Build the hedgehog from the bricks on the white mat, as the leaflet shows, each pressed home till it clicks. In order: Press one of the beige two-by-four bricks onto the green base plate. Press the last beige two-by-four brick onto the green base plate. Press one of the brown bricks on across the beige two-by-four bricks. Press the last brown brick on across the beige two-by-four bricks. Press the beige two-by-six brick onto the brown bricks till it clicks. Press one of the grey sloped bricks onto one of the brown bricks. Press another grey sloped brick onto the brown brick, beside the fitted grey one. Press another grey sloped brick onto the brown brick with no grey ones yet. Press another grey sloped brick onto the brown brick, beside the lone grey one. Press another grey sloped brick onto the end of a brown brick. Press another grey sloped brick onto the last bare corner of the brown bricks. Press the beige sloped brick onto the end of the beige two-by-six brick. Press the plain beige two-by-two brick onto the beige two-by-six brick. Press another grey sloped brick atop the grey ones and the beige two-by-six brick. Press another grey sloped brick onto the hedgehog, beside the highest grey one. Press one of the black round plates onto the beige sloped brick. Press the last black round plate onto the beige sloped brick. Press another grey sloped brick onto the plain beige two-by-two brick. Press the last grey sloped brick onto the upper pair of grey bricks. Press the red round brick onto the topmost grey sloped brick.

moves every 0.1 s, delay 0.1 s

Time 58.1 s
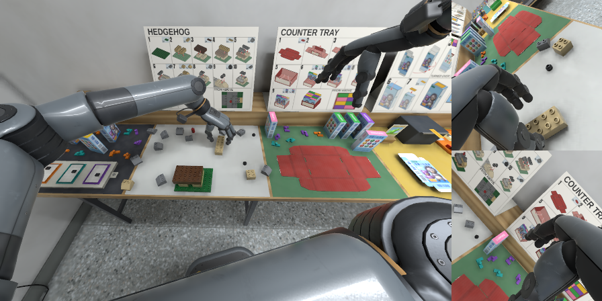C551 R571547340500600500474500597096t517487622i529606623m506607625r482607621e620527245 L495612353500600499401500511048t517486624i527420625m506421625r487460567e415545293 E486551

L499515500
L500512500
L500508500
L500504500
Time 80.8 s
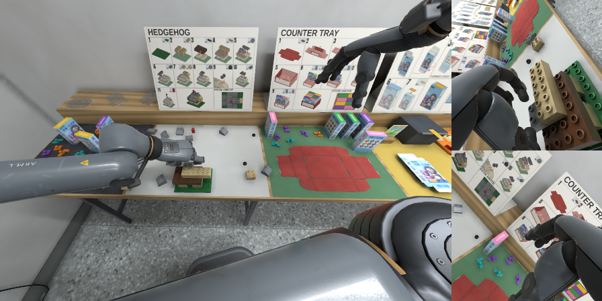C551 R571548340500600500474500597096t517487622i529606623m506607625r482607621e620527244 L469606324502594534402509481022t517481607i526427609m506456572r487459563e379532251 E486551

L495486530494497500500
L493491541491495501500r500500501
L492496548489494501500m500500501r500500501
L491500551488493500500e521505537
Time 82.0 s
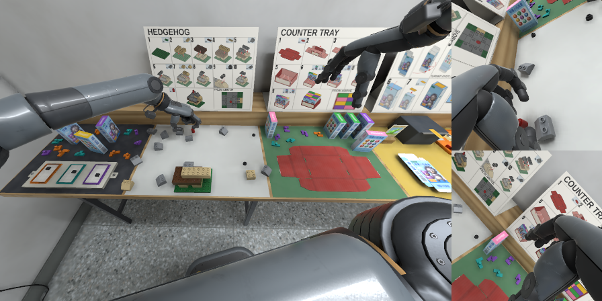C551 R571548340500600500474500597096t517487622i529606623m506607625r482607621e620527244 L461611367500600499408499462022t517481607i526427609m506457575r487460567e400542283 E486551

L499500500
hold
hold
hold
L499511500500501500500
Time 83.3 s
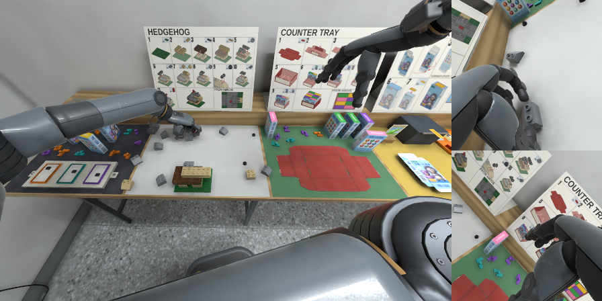C551 R571547340500600500474500597096t517487622i529606623m506607625r482607621e620527244 L460622368500600500407500463022t517481607i526427609m506457575r487460567e401547284 E486551

hold
Lt501498500i500502500
Lt501495500i500505500
hold
Li500505500
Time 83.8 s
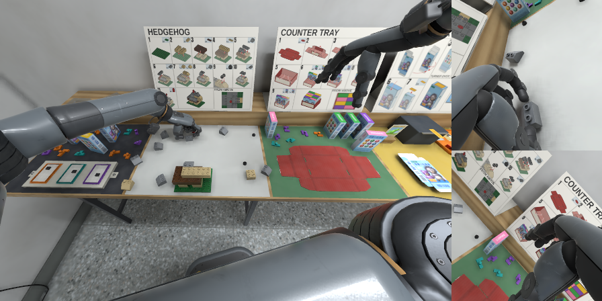C551 R571548340500600500474500597096t517487622i529606623m506607625r482607621e620526244 L460622368500600500407500463020t517479607i526428609m506457575r487460567e401547284 E486551

Li500505500
Lt500499500i500505500
Lt500501500i500501500
Lt500498499i500502498m500500498r500500498
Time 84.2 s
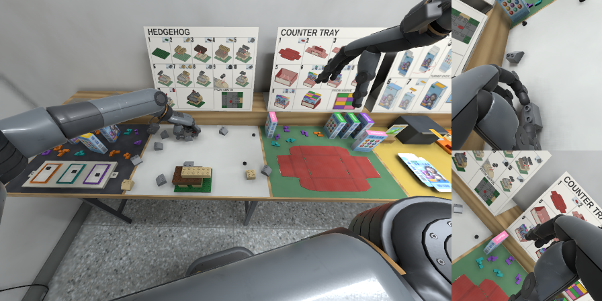C551 R571548340500600500474500597096t517487622i529606623m506607625r482607621e620527244 L460622368500600500407500463015t518477608i526434609m506457575r487460567e401547284 E486551

L500499500m500500497r500500497
L500492500t500496499i500504499
L500484500i500505499m500500497r500500498
L501475498t500496499m500500497r500499498
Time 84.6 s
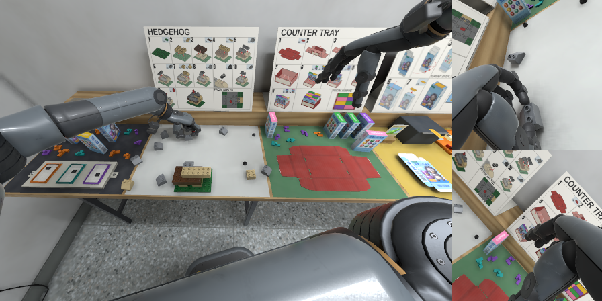C551 R571548340500600500474500597096t517487622i529606623m506607625r482607621e620526244 L460618368500600500407500463014t518475607i526433609m506456572r487460564e401545284 E486551

L502469495t500495499i499506498r500499498
L507464485500501502500t500494498i499507497m500500498r500499498e492475490
L512464474500503504500e492470489
L519472461499505506500t501492497i499508497m500500498r500500498e492470486
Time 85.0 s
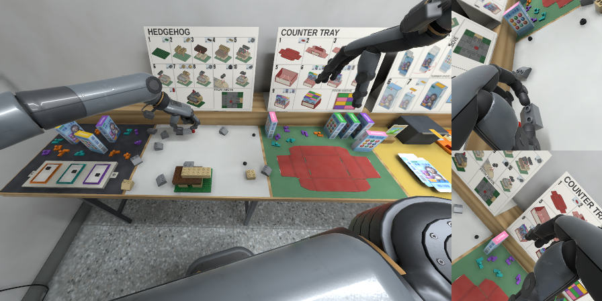C551 R571548340500600500474500597096t517487622i529606623m506607625r482607621e620526244 L463604361497600500406497465013t517475608i526434609m506456569r487458561e397536280 E486551

L523483450498506509500e494471486
L525492446498507511500t501491497i499510496m500500498r500500498
L526497446499507511500
L524501450499507510500t501490496i499511495m500499498r500499498
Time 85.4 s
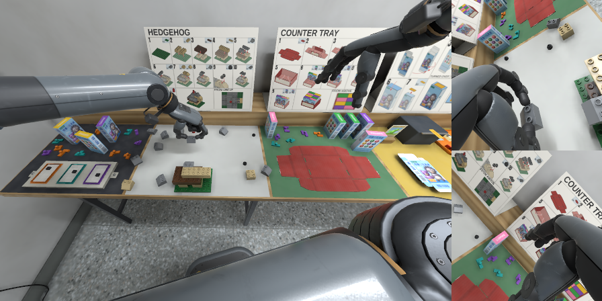C551 R571548340500600500474500597096t517487622i529606623m506607625r482607621e620527244 L473599339482598500405482474013t517475608i526434609m506456567r487458559e396525275 E486551

L520504457499506509500t502489496m500499498r500499498e507484499
L514507469499504506500
L509508481499502503500
L505506491500501502500i499512495m500500498r500500499
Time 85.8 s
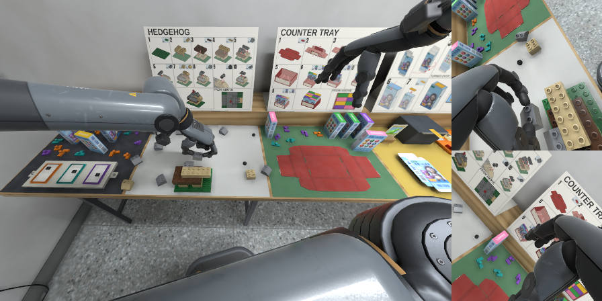C551 R571548340500600500474500597096t517487622i529606623m506607625r482607621e620527245 L479601324472596500406473481014t517475608i526434609m506455565r486458557e398520275 E486551

hold
hold
L500500500499500499500
hold
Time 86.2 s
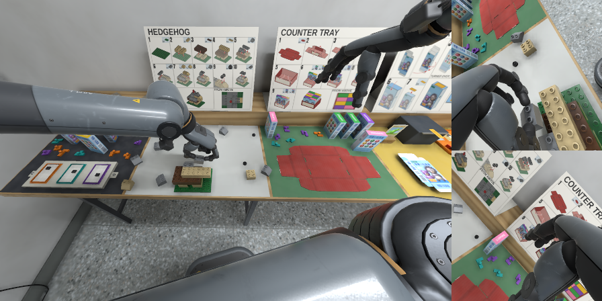C551 R571547340500600500474500597096t517487622i529606623m506607625r482607621e620526244 L479602323471596500406472481014t517475608i526434610m506455563r486458557e398520275 E486551

hold
L498502500499502500500
L496504500498504499500
L497508500498503499500
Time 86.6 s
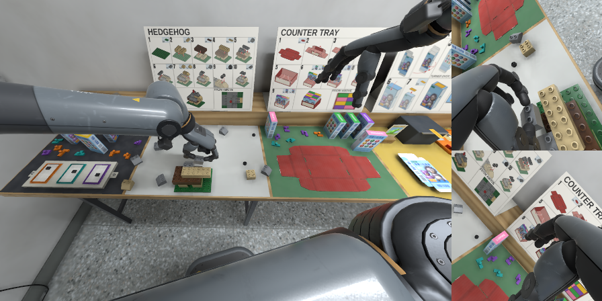C551 R571548340500600500474500597096t517487622i529606623m506607625r482607621e620527244 L479603323472596499405473484014t517475608i526434610m506455563r486458557e398521275 E486551

L498511500
L499511498
L499509497
L499506498
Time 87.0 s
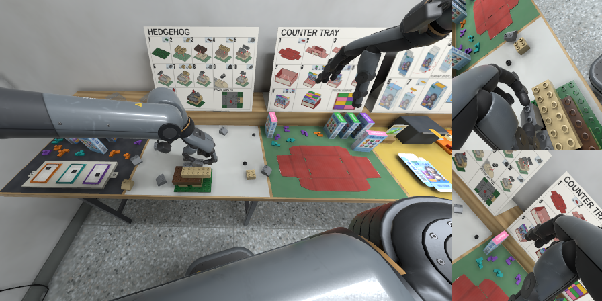C551 R571548340500600500474500597096t517487622i529606623m506607625r482607621e620527244 L478607323473596499405473485014t517475608i526434610m506455563r486458557e397523276 E486551

L499504499
L499503500
L500503500
L499502500
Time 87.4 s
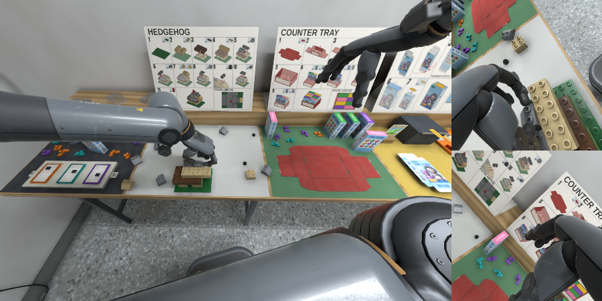C551 R571548340500600500474500597096t517487622i529606623m506607625r482607621e620527244 L478609323473596499405473485014t517475608i526434610m506455563r486458557e397524276 E486551

hold
hold
L499500500
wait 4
L499500500
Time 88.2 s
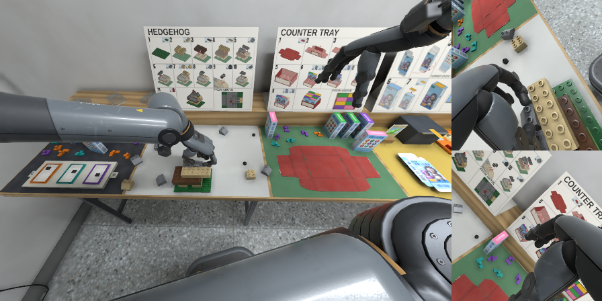C551 R571548340500600500474500597096t517487622i529606623m506607625r482607621e620527244 L477609323473596499405473485014t517475608i526434610m506455563r486458557e397524276 E486551

hold
L499500500
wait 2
Lt501491497i499509496
Lt501497499i500503499
Lt500501500i500499500
Lt500502500
Lt500503500i500497500
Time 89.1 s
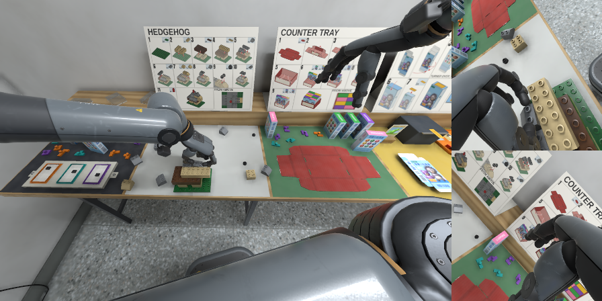C551 R571548340500600500474500597096t517487622i529606623m506607625r482607621e620527244 L477609323473596499405473485015t517476608i526434610m506455563r486458557e397524276 E486551

Lt500505500i501494500m500501503r500501502
Li501493500m500500506r500501505
Li500496499m500499507r500502506
Lt500500499m500500506r500502506
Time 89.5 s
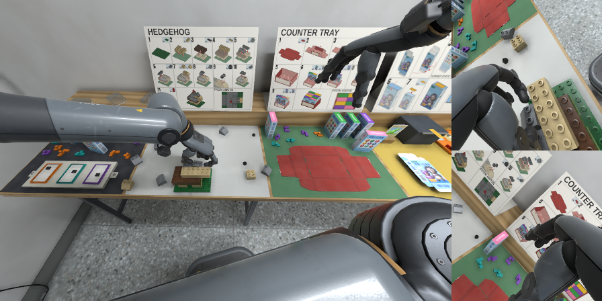C551 R571547340500600500474500597096t517487622i529606623m506607625r482607621e620527244 L477609323473596499405473485023t517481608i526427610m506456569r487459561e397524276 E486551

Lm500500505r500501505
Lm500501504
hold
L500499500r500500501
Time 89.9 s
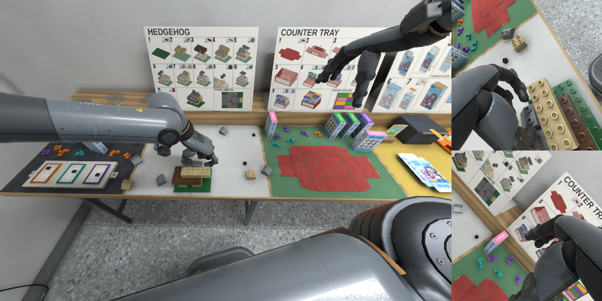C551 R571548340500600500474500597096t517487622i529606623m506607625r482607621e620527244 L477609323473596499405473485022t517480607i526427609m506456574r487460566e397524276 E486551

L501494499m500500501
L502489499500500499500e500493497
L506491499501498495500
L510497499501497490500
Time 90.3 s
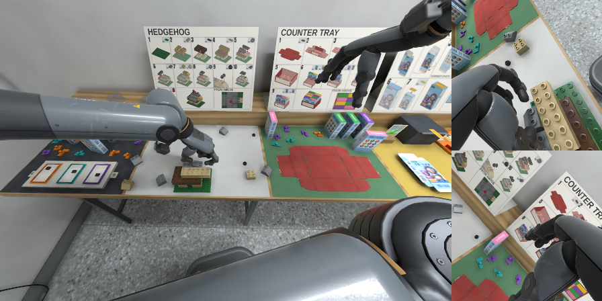C551 R571548340500600500474500597096t517487622i529606623m506607625r482607621e620527244 L478606323474597499405474485022t517480607i526427609m506456575r487460566e397523275 E486551

L508504499500497491500
L504508499500498495500
L502509500
L501507500
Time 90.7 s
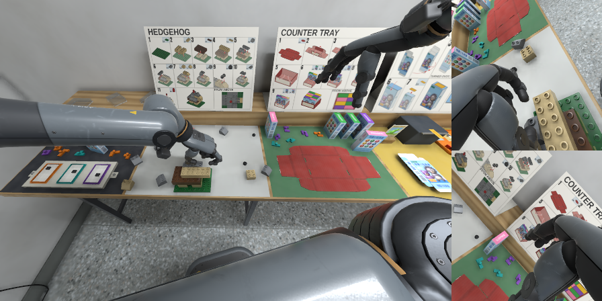C551 R571548340500600500474500597096t517487622i529606623m506607625r482607621e620527244 L482609322484599499403484481022t517480607i526427609m506456575r487460566e395526274 E486551

L501506500
L500507500
L499508500t500501501
L499508500500500499500
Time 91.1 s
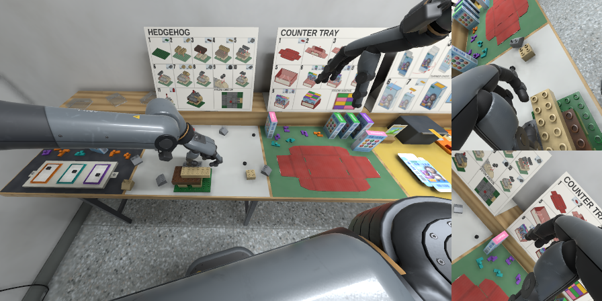C551 R571548340500600500474499597096t517487622i529606623m506607625r482607621e620527245 L482610323484599499403484481022t518480607i526427609m506456575r487460566e395527275 E486551

hold
hold
L499508500t500501502
hold
Lt499501503
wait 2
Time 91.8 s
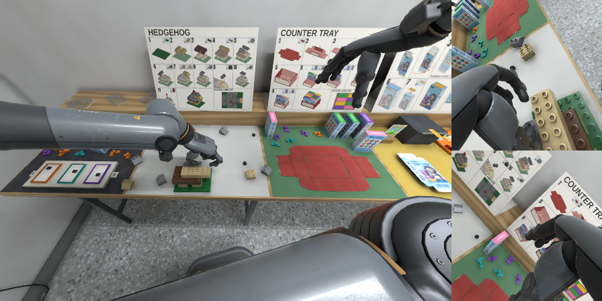C551 R571548340500600500474499597096t517487622i529606623m506607625r482607621e620527245 L482610323484599500403484481022t517481607i526427609m506456575r487460566e395527275 E486551

L499504500t499502503i500498500
L499499500
L499493500t500503502
L500488500e500492497
L511483500500498499500t500501499
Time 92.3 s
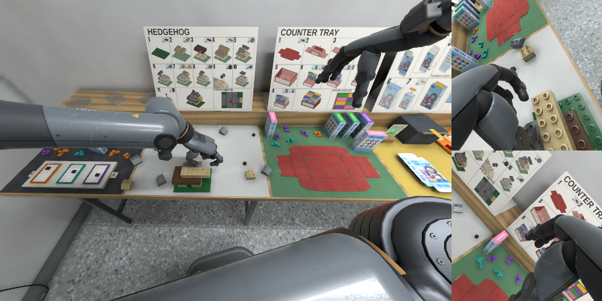C551 R571548340500600500474500597096t517487622i529606623m506607625r482607621e620526244 L482608322485599499403485481025t517483609i527425609m506456575r487460566e395525274 E486551

L524482501500493499500t500499498
L539486504501485498500
L550492505501477496500
L556498504501472495500e530506526
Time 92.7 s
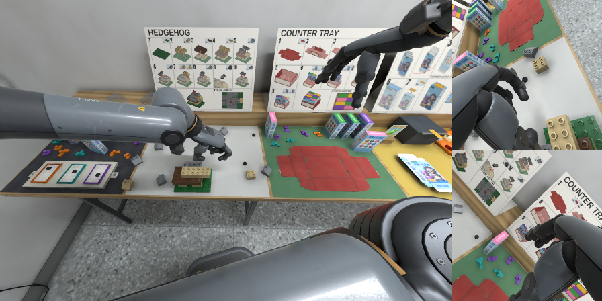C551 R571548340500600500474500597096t517487622i529606623m506607625r482607621e620527244 L492602323486599498406486469025t517482608i527425609m506456575r487460566e400522278 E486551

L558501504502469495500e534518530
L561504504504466495500e544522532
L563507504505464495500e556522531
L558513503504467495500e559522525
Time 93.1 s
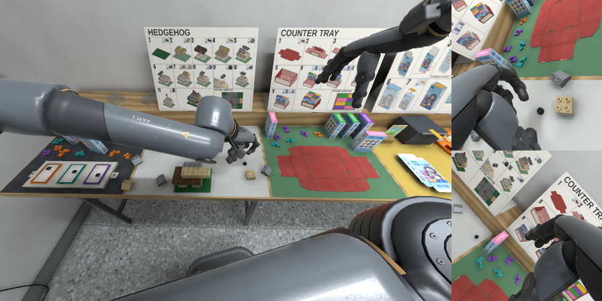C551 R571548340500600500474500597096t517487622i529606623m506607625r482607621e620526244 L517602325493600496429492430025t517482608i527425609m506456575r487460566e417526290 E486551

L549517503504473496500e556520517
L532520502504483497500
L516521501503492499500
L505515501501497500500
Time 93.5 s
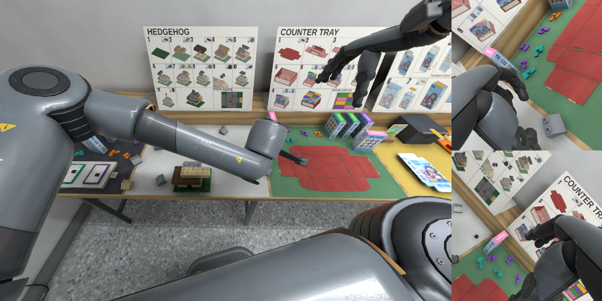C551 R571547340500600500474500597096t517487622i529606623m506607625r482607621e620526244 L537609326499600499461499408025t517482608i527425609m506456575r487460566e439534298 E486551

hold
hold
hold
L496512497500500499500
